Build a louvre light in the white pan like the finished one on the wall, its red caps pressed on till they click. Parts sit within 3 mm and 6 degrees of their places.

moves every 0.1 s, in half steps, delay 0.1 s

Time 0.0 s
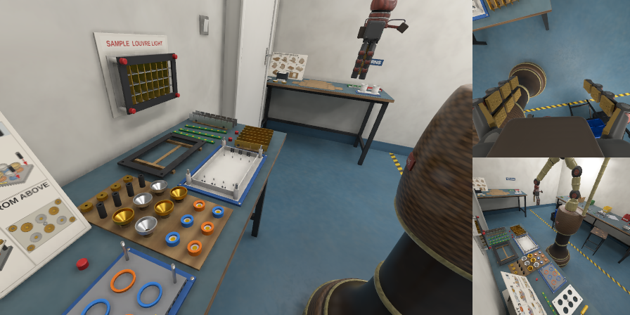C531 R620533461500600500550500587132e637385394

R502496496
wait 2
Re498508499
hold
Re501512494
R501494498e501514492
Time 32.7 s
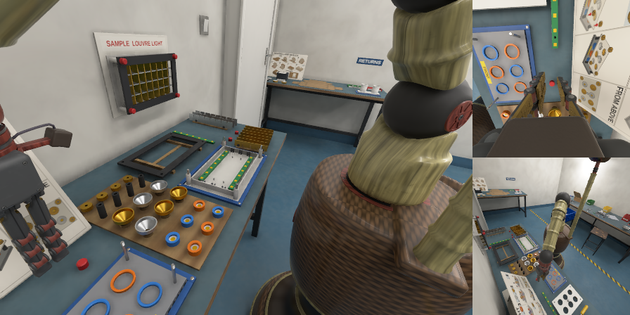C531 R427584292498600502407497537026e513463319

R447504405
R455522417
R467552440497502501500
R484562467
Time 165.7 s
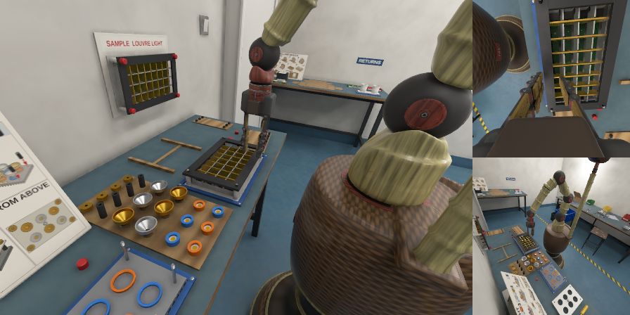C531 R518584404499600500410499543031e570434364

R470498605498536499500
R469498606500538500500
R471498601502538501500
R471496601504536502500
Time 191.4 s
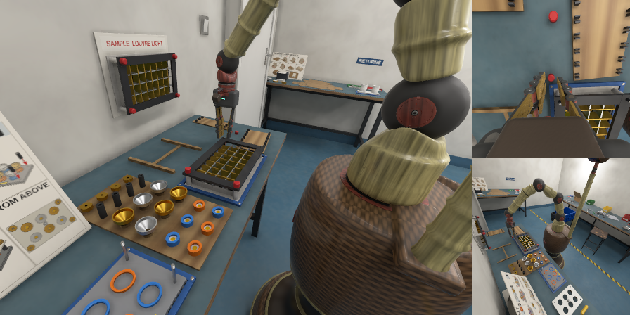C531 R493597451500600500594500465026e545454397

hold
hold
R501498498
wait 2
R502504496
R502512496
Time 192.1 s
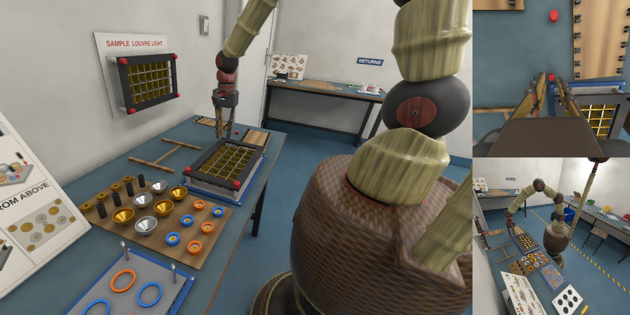C531 R493597451500600500594500465026e545454397

R502520496
R501524498
R501522498
R503514499
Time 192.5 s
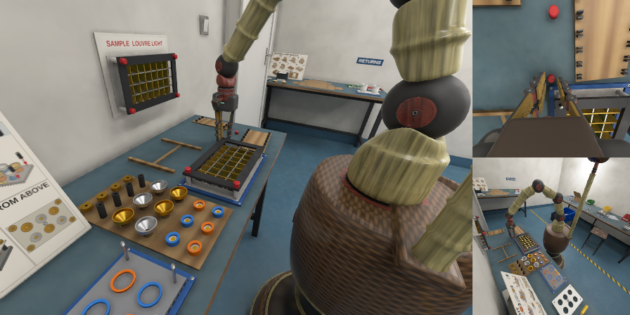C531 R493602450500600500594500465026e543457399

R503506499
hold
hold
R501496498501500503474
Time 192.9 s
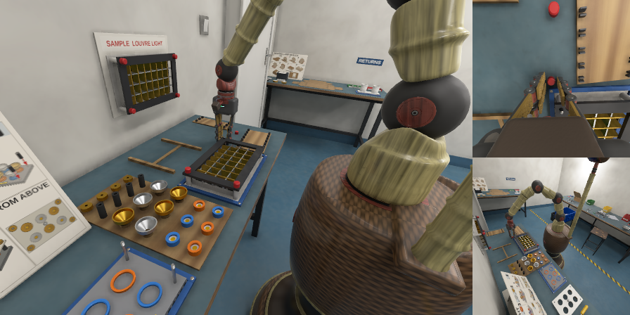C531 R493604450500600500594500465026e543457399

hold
R501496498500500500500
hold
hold
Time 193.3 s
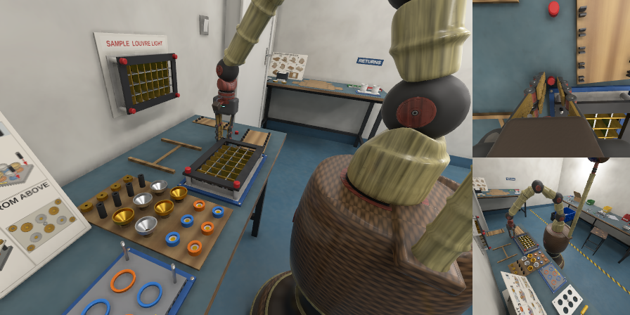C531 R493603450499600500594501465025e543457399

hold
hold
hold
hold
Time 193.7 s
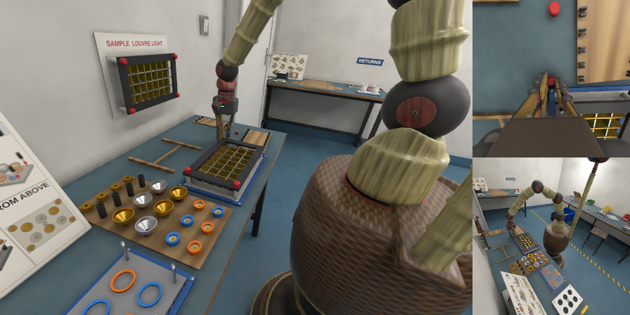C531 R493604450499600500594501465016e543457399

hold
R503496499
R503486499
R501472498
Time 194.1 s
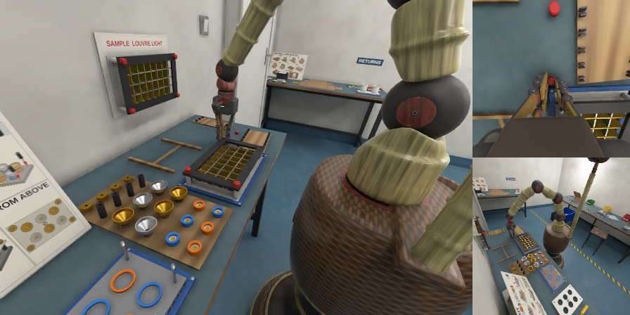C531 R493603450499600500594501465016e544457399

R501452498
R501434498
R501418492
R504414480
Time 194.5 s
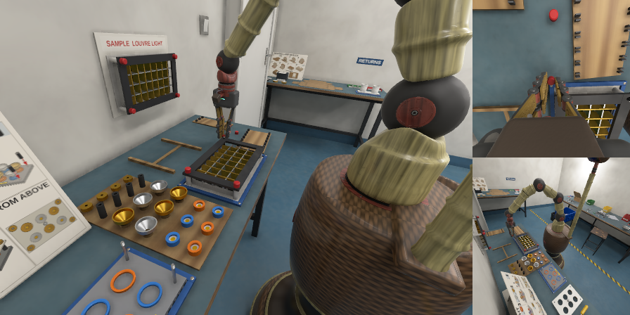C531 R493592450499600501594501465016e548450394

R507442459
R507482444
R506512457498502499500
R502522479
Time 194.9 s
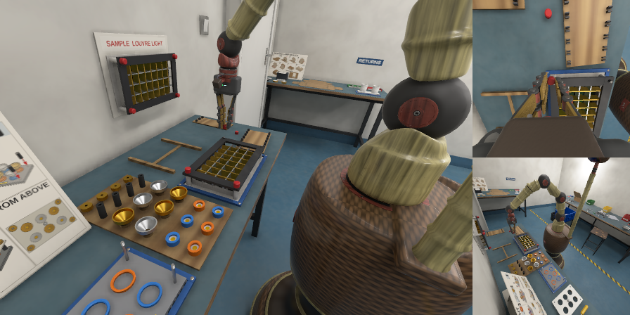C531 R494583441499600501594501465016e551445387

R502516494
hold
hold
hold
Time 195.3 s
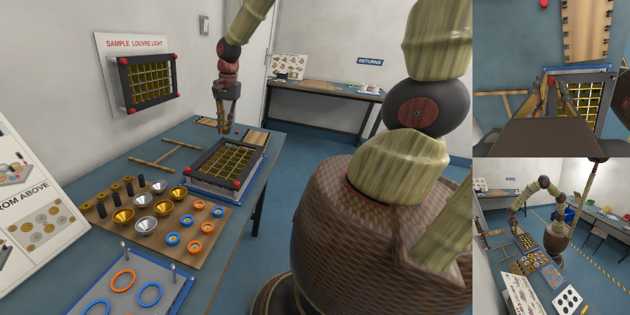C531 R494587440499600500593501464016e550446387

hold
hold
R500500496
R498504490500498500500
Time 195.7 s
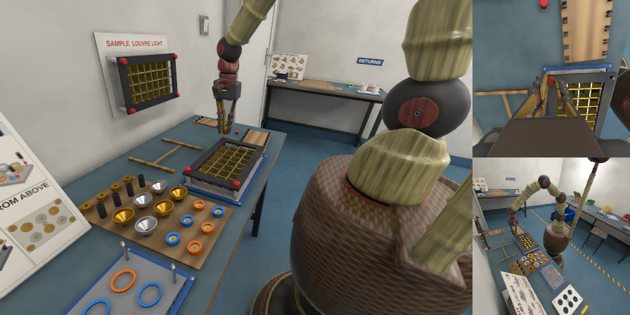C531 R494587440499600500593501464016e550446387

R497508488
R498508490
R500508496
R501510498
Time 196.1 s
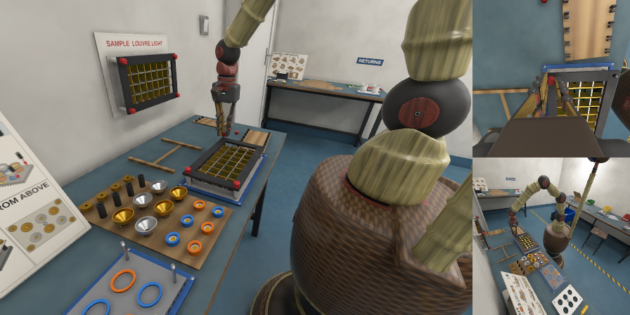C531 R493589438499600500594501465016e549447387

R501510498
R501510498
hold
hold
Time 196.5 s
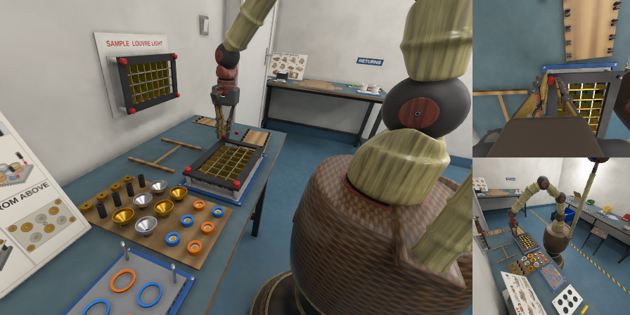C531 R493591438499600500594501465016e548448388

R503500499
hold
R503500499500500500510
R503500499500500500507
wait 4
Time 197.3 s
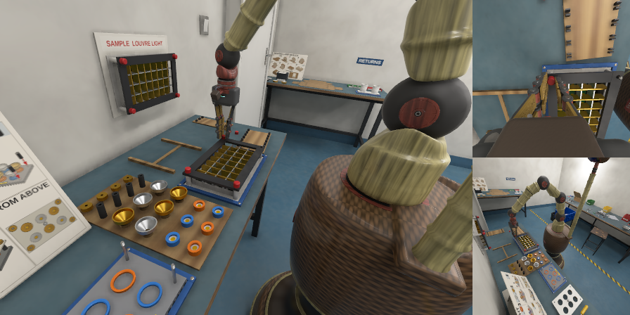C531 R493592438499600500594501465019e548448388

R500494500
R501488498
R502484501
R502482501
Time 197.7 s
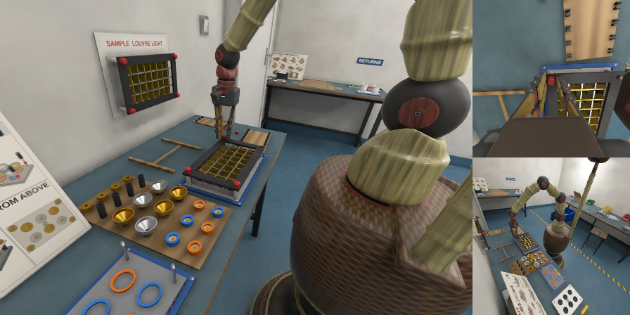C531 R493591438499600500594501465023e549447388

R502484501
hold
hold
R501496498500500500477
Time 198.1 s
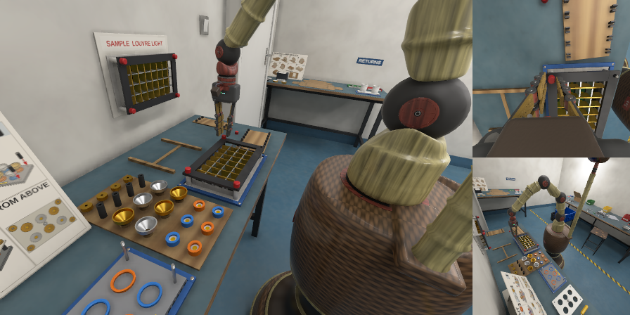C531 R493589438499600500594501465023e549446387

hold
hold
hold
hold
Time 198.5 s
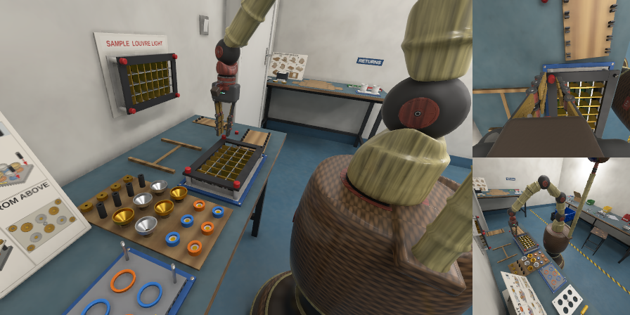C531 R493588438499600500594501465014e549446387

hold
hold
hold
R502498501
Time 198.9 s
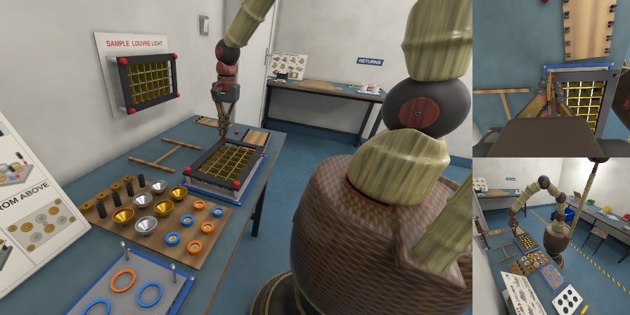C531 R493588438499600500594501465000e549446387

R502508501
R503516499
R501520498
R501526498
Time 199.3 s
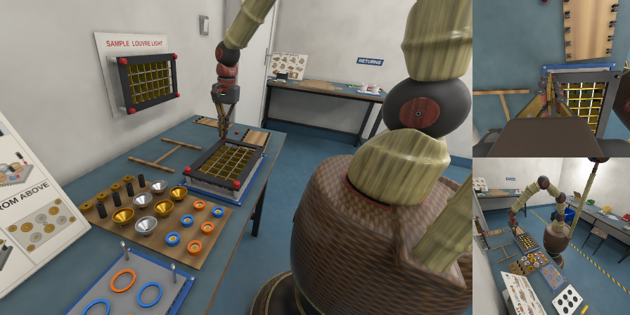C531 R493590438499600500594501465000e549447388

hold
hold
R503512499
R503494499500500500520
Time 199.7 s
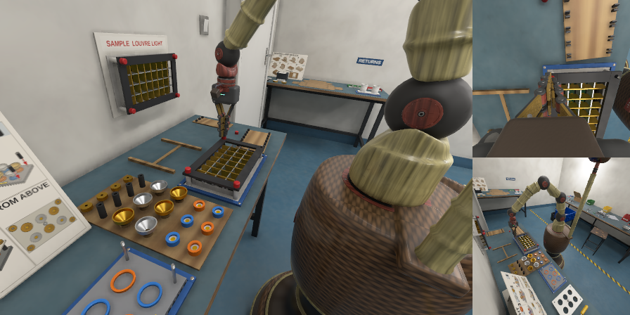C531 R493590438500600500594500465000e548448388

R506468511
R512444527
R524450561
R535478589
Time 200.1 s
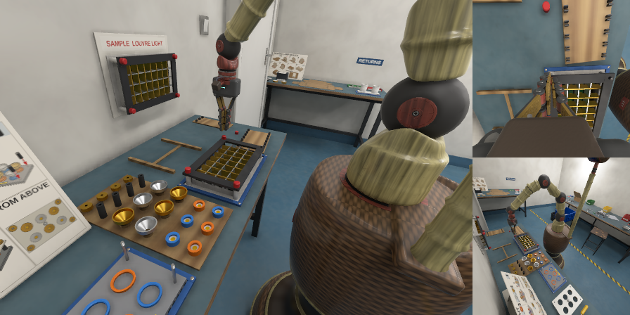C531 R495582445499600501594501465007e552445388

R539498606
R535500609
R536504607
R535512600
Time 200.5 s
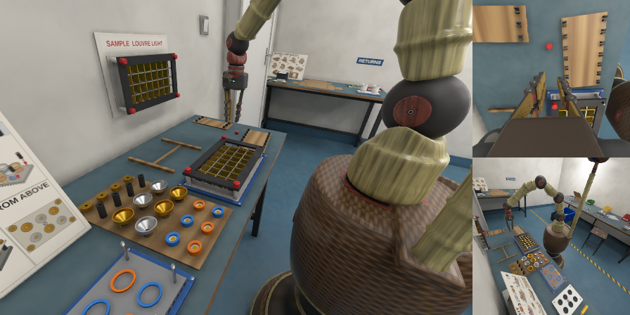C531 R503583469499600499594500465026e553450401

R526540575
R518566545
R509562519
R501542503
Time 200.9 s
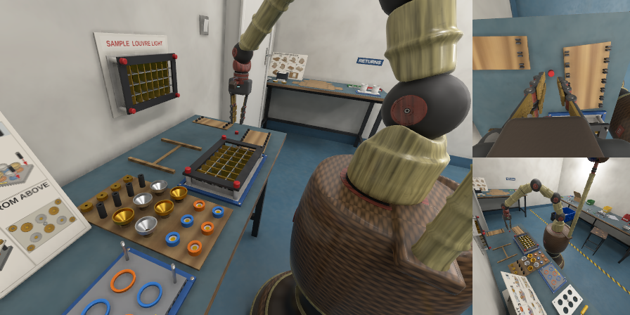C531 R507594481500600499594500465026e552459412

R500518496
hold
hold
hold
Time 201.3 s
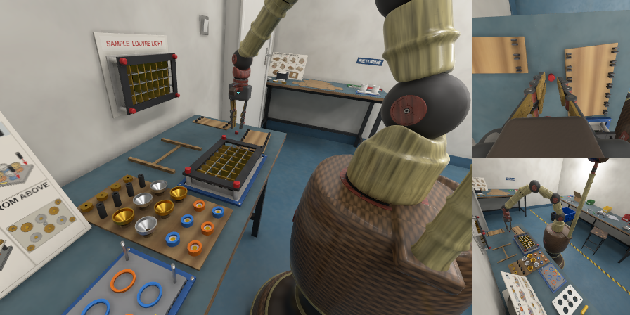C531 R507597480500600500594501465026e551460412

R499504497
R499512497
R500520496
R500524496
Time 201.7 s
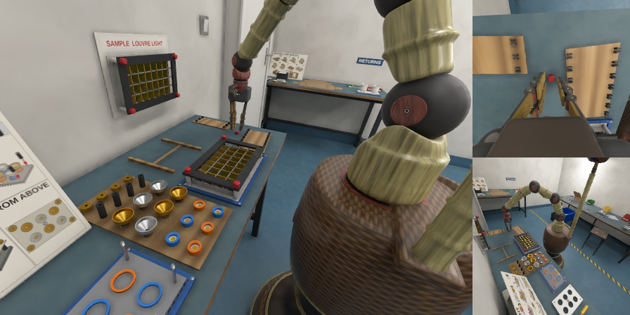C531 R507600480500600500594500465026e551462413

R502522496
R501516498
hold
hold
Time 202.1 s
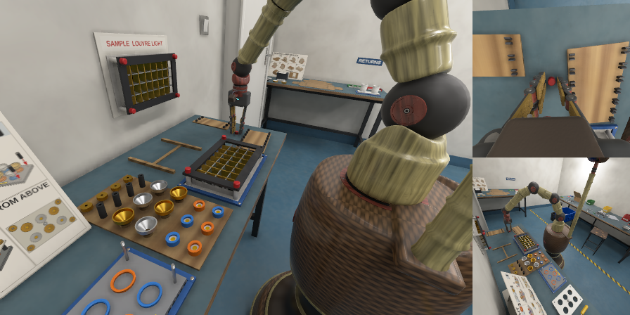C531 R507604480500600500594500465026e550464415

R502496496502500501474
hold
R501496498500500500500
hold
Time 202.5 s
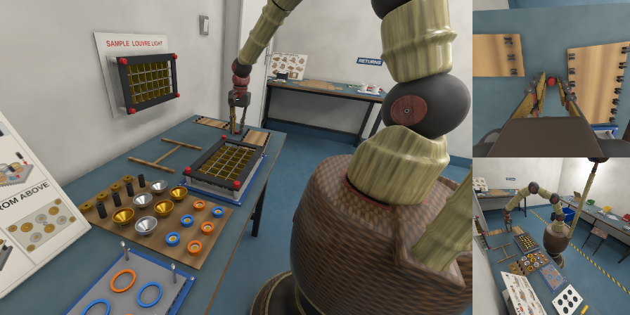C531 R507604480499600501594501465026e550464414

hold
hold
hold
hold
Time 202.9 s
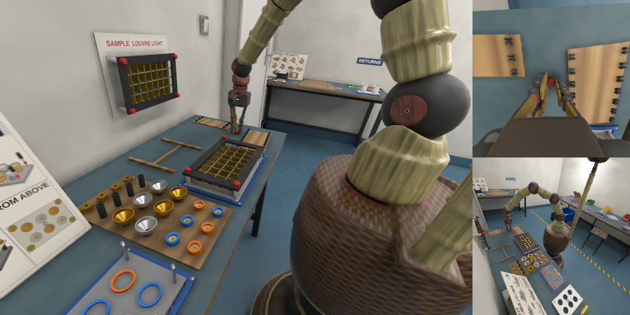C531 R507604480499600500594501465016e550464414

hold
hold
R502494496
R502484496
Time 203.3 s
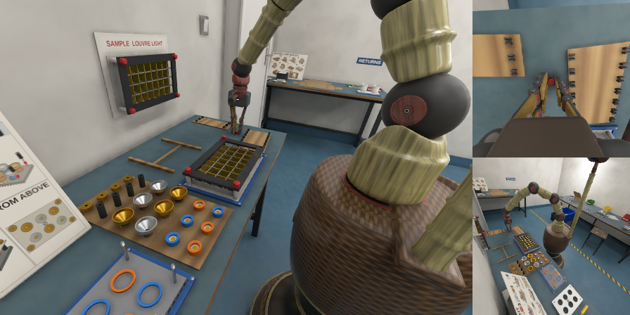C531 R507604480499600500594501465015e550464414

R501470498
R499448497
R502432494
R508416482
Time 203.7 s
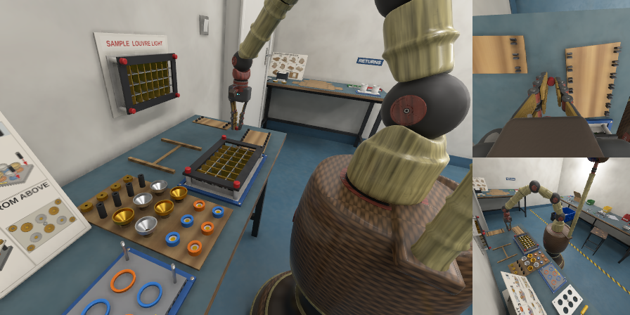C531 R507594480499600501594501465015e552459411

R516416463
R527438438
R537468416
R541490405
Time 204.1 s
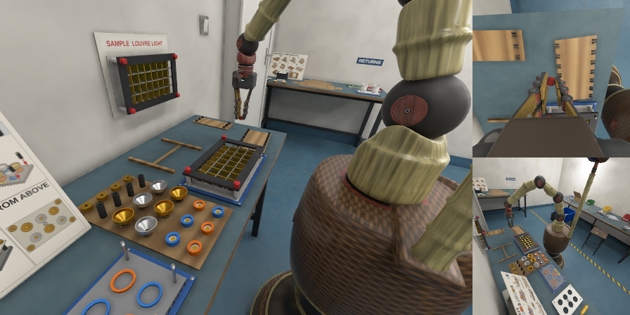C531 R512582468499600501594501465015e559447399

R542496403
R542498403
R541496405
R541496405
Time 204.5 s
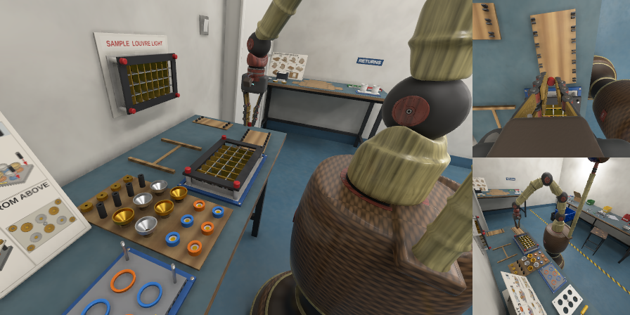C531 R521581448499600501594501465015e566439385

R541498405
R538504412
R534510426
R523518453
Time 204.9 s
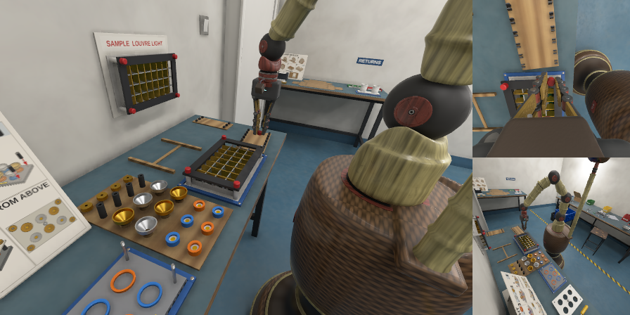C531 R530583429499600501594501465015e572435374

R509522480
R502516496
R502504501
hold
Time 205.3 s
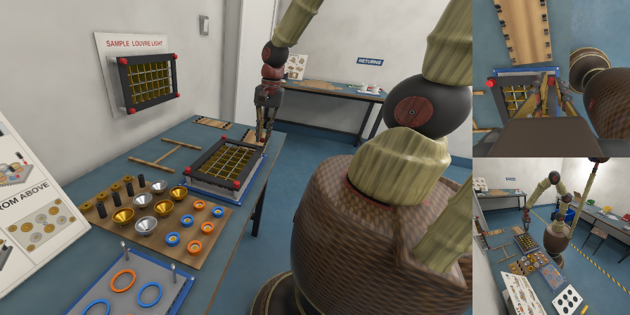C531 R531587427500600500594500465015e571436375

hold
hold
hold
R500502496
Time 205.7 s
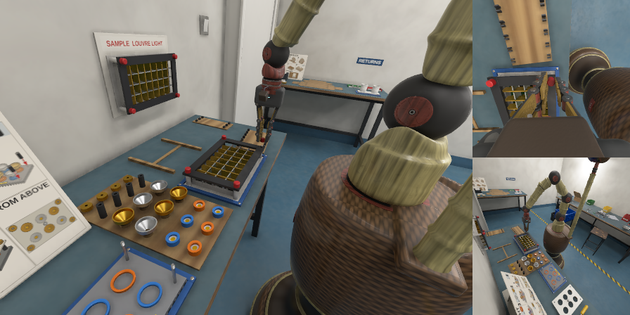C531 R531586426499600501594501465015e571436375

R499506493
R498508490498500499500
R498508490
R499510493
